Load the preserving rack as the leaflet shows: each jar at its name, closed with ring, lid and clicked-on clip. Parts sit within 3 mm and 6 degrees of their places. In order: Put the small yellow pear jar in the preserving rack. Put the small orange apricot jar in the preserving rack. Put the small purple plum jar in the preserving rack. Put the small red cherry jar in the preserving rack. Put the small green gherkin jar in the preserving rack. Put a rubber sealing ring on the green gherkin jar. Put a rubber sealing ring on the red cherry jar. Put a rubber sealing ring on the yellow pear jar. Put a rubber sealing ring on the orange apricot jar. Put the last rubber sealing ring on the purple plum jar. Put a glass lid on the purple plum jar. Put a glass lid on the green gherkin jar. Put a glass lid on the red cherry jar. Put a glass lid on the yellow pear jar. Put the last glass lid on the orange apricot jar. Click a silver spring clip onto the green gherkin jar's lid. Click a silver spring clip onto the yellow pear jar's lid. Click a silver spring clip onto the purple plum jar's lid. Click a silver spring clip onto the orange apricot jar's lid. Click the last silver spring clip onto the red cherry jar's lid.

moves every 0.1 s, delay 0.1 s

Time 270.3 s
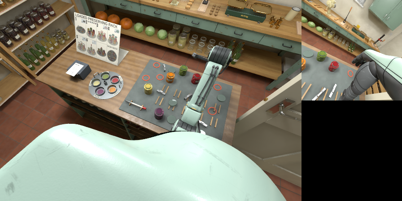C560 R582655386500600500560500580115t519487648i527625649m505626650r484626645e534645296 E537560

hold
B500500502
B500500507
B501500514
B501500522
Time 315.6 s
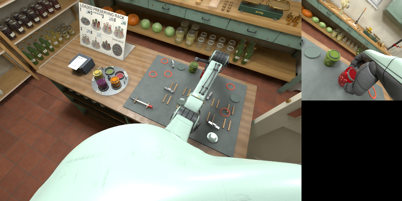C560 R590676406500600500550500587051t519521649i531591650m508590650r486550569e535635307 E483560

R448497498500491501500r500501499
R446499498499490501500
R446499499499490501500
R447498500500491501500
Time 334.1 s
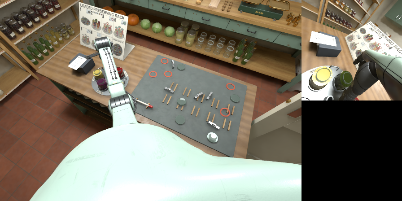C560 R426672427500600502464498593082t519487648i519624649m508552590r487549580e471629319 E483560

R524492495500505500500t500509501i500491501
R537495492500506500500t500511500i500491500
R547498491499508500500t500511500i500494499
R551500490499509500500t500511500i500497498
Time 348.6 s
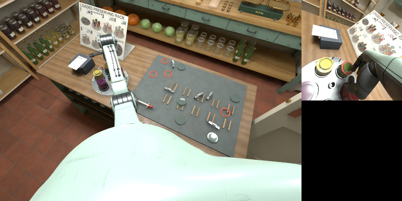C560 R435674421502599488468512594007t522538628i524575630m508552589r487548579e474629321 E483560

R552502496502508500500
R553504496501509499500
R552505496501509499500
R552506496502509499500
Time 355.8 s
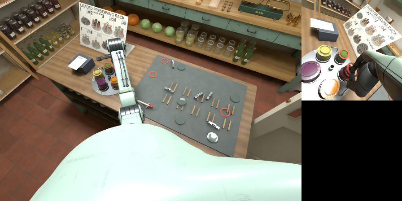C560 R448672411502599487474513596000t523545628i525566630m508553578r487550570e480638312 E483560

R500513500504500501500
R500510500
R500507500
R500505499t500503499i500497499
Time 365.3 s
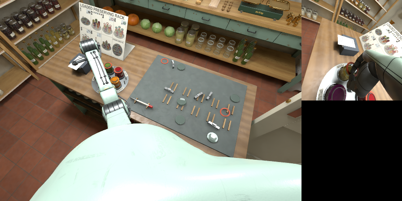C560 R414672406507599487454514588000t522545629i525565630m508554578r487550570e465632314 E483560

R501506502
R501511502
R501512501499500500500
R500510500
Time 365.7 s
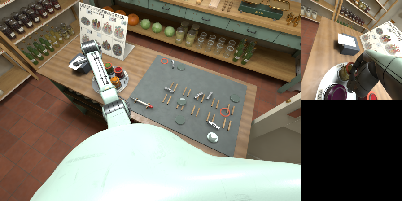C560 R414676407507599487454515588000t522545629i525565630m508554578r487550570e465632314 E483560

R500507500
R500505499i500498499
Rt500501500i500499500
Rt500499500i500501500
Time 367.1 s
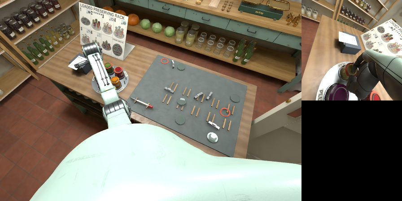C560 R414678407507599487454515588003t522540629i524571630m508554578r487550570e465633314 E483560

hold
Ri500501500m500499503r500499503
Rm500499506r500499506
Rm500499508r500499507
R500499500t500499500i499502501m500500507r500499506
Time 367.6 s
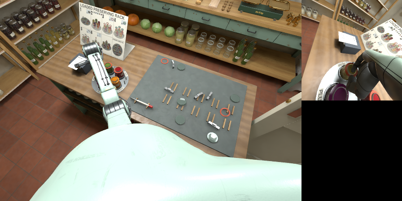C560 R415678407507599487454515588003t522540629i524572630m508553581r487549572e465633314 E483560

R505493502501501500500t500498500i499503501m500500505r500499504
R512487504501503500500
R526489509501505500500i500501500m500500502r500500502
R540494513501507500500t500499500
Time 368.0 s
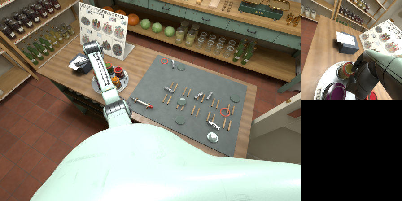C560 R417675407507599487456514589006t522539629i524575631m508552588r487548579e466633314 E483560

R549499516502509501500
R551501518502509501500
R552503518502509500500
R551504517502510500500
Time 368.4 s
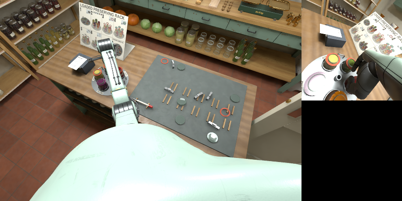C560 R437674414504599489467511594007t522538629i524575631m508552589r487548580e475635314 E483560

R551505517502510500500
R552504518502509499500
R552505517502509499500
R551505517503509500500
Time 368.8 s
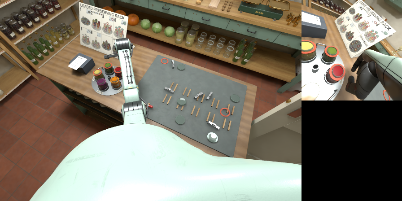C560 R459676422503600491481509598007t522538629i524575631m508552589r487548580e484636316 E483560

R551505518503509500500
R551505518503510500500
R551505517503510500500
R551505517502509499500
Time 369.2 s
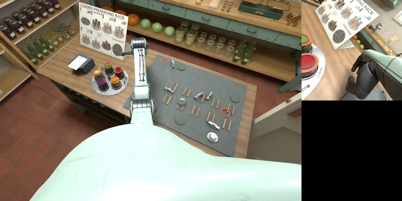C560 R482678430501600495495505600007t522538629i524575631m508552589r487548580e492635319 E483560

R551504517502509499500
R551504517503509500500
R551503517503510500500
R551502517503510500500
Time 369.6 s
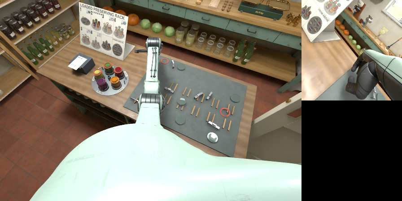C560 R505680438500600497509503600007t522538629i524575631m508552589r487548580e501630323 E483560

R546501516503508500500
R539503513503507499500
R527508509502505499500
R515511505501504499500
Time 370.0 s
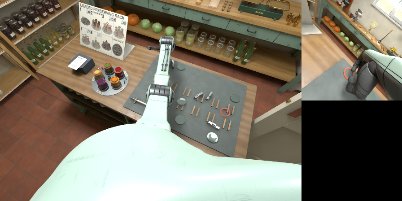C560 R525682444500600501522499598007t522538629i524575631m508552589r487548580e509622328 E483560

R505507503
R500503501
R499500500
hold
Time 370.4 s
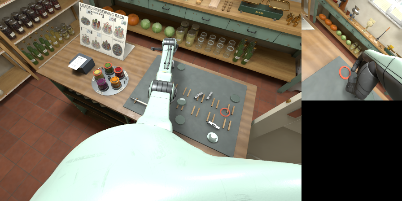C560 R529685446501600501525499597007t522538629i524575631m508552589r487548580e511619330 E483560

R500501500t500501500i500499500
R498507500t500502499i500497499m500500499r500500499
R495515501t500501500i500499500m500501500r500500499
R494521501t500501499i500498499
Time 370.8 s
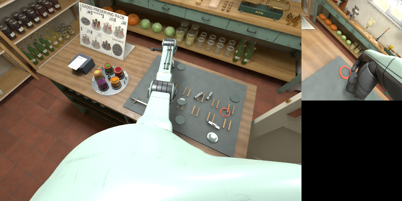C560 R529686446501600501525498597006t522538628i524574631m508552589r487548580e511620330 E483560

R495522501t500500501i500501500m500500501r500500501
R497518500r500500501
R499512500501500500500
R499506500
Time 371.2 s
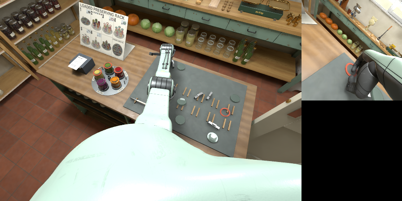C560 R527695446501600501525499597005t522539629i524574630m508553590r487548580e510616333 E483560

hold
hold
Rt500502500i500499500
Rt500505500i500495500
hold
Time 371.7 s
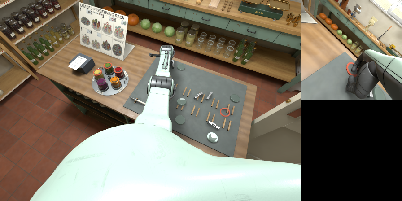C560 R527696446501600502525498597005t522539629i524574630m508552590r487548580e510616333 E483560

Ri500495500
Rt500503500i500495500
hold
Rt500503500i500495500
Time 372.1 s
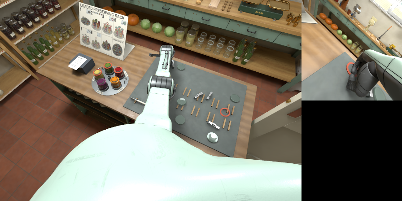C560 R527696446501600502525498597000t522544629i524568630m508552590r487548580e510616333 E483560

Rt500504500i500496500
Rt500500499i500499499m500500499r500500499
Rt501503497i501497498m500500497r500500497
Rm500499496r500500496
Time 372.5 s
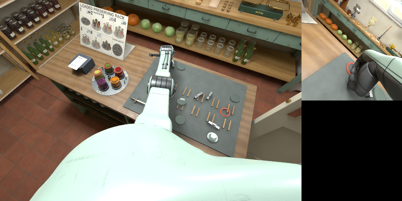C560 R527696446501600502525498597000t522545630i525566631m508552590r487548580e510616333 E483560

Rt501504498m500500496
Rm500500496r500500496
Rm500500496
Rm500500496r500500497
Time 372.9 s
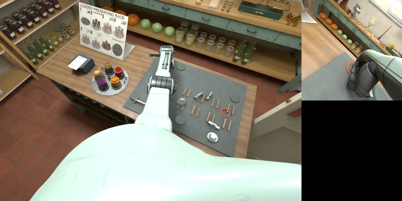C560 R527696446501600502525498597000t522545629i525566630m508552585r487548575e510616333 E483560

R500500500m500500496r500501497
R500495500r500501497
R498489498500499500500t501503499m500501498r500501498
R491488494499497500500i500498499m500501500r500501500
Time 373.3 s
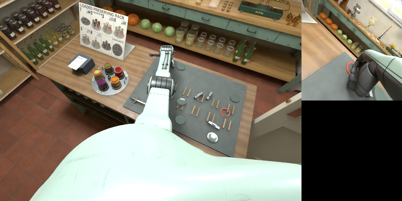C560 R527696446501600502525498597000t522545629i525566630m508552580r487549571e510616333 E483560

R483490488499496500500m500500502
R475492483499495500500r500500502
R467495478498493500500t500503499i500497499
R462495474497492500500
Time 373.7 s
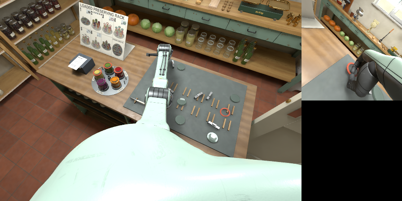C560 R520691441501600501520499598000t522545629i525566631m508553581r487550571e507627325 E483560

R460492472497491500500t500504498m500501499r500500499
R458487471497491500500i501496498m500501498r500501498
R457483471497490500500
R457481472497490501500m500500498r500501498
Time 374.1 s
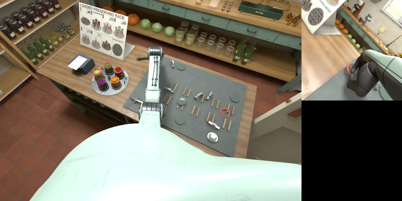C560 R503687429501600498507502600000t522545629i525566631m508553580r487550571e500639314 E483560

R457480472496490501500
R458479472496490500500
R458479472496490500500
R457480472496491500500
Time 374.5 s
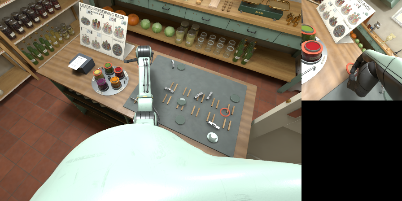C560 R484679417502600495492505600000t522545629i525566631m508553578r487551570e494644307 E483560

R457481472497491500500
R457484471497490500500
R456488470496490501500
R456492471496491501500
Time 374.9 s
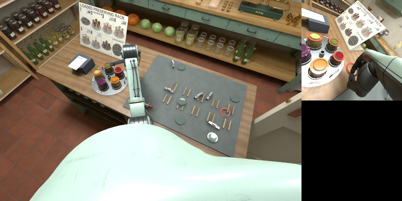C560 R465671404504600492478508597000t522545629i525566631m508553578r487551570e487647303 E483560

R460498474497492500500
R467504479497493500500
R478509486498495500500
R488511493498497500500
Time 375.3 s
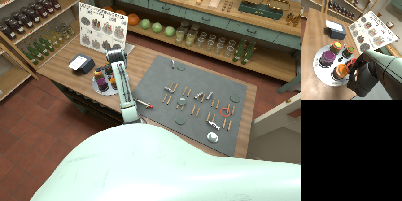C560 R449669392505599489467512593000t522545629i525566631m508553578r487551570e482648299 E483560

R495507497499498501500t501502499i500497498
Rm500500502r500499502
Rm500500503
R500500500r500499503
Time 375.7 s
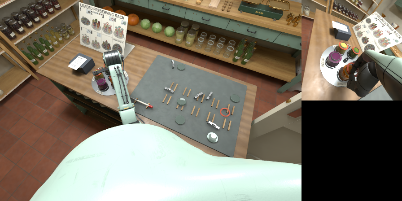C560 R445672390505599488463513592000t522545629i525565631m508553579r487551570e481649297 E483560

R500502501
R499507502498500502500
R499511502497500503500
R499512501
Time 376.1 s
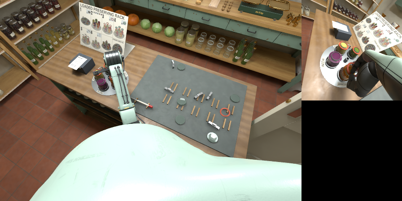C560 R445674390504599486463514592000t522545629i525565631m508553581r487550573e481649298 E483560

R499510500
R500507499
R501504499t500502499i500498499m500500501
Rt500501500i500499500m500500501
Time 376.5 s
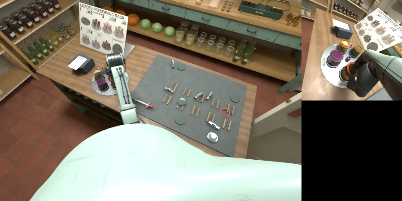C560 R445678390502599485463515592000t522545629i525565630m508553581r487550573e482649297 E483560

R500500500t500499500i500501500m500500499
Rm500500499
Rt500498500i500502500
Rt500498500i500502500
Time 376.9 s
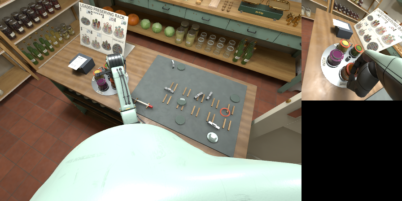C560 R445678390502599485463515592000t522544629i525566630m508553581r487550573e482650296 E483560

Rt500496500i499505500
Ri499508500m500500503r500499503
Ri498508501m500499506r500499505
Ri499506501m500499506r500499505
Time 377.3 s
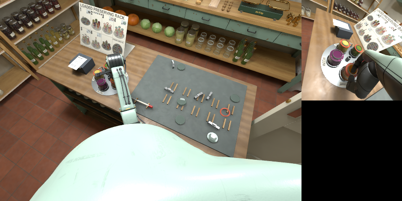C560 R445678390502599485463515592003t522540629i524572630m508553582r487549574e482650296 E483560

Rr500500504
R500500500m499500503r500500502
hold
R500500500
Ri500500501
Ri500499501
hold
R501498500t500498499i499501500r500500501
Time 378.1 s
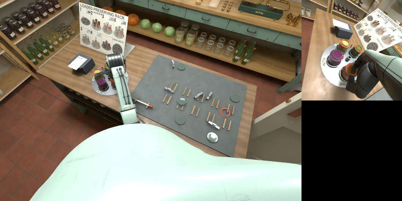C560 R445678390502599485463515592005t522540629i524575631m508552589r487549579e482650297 E483560

R506492498500501500500
R514487495500503500500i500501500
R528490490501505500500t500499500
R541495487501507500500i500499499m500500501
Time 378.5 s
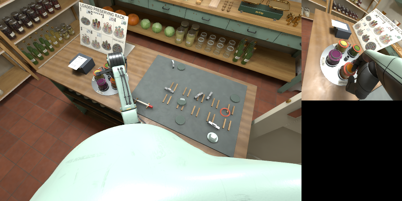C560 R448675389502599485465514593007t522538628i523576631m507552589r487549580e483650296 E483560

R549499484501508499500
R551500484501508499500
R552502483501508499500
R551502483500508499500
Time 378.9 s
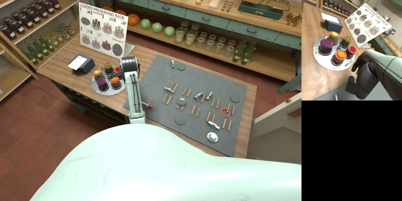C560 R467674383500599488476512596007t522537629i524575630m508552590r487549580e490655288 E483560

R551503484500508499500
R552503484501508499500
R552503483501508499500
R551503483501508499500
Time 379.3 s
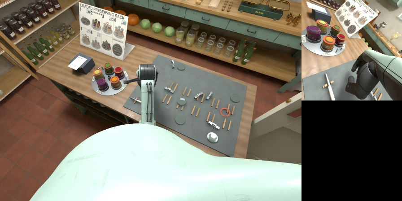C560 R490675376499599490488510599007t522537629i524575630m508552590r487549580e497658278 E483560

R551504484501508498500
R551504484501508498500
R551504483501508499500
R552503484501508499500
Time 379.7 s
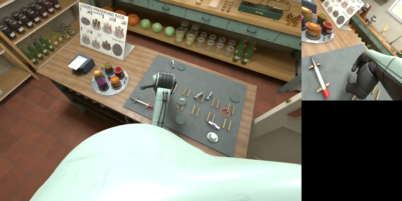C560 R512676368499600492500508600007t522537629i524575630m508552590r487549580e501660271 E483560

R552504484501508499500
R551504483501509499500
R551504483501509498500
R551504484501508498500
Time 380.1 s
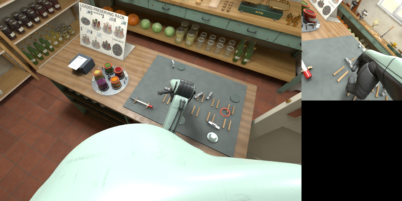C560 R535678361498600494513506599007t522537629i524575630m508552590r487549580e505661266 E483560

R550504484501508499500
R551503484501508499500
R552502484501508498500
R551503484501508498500
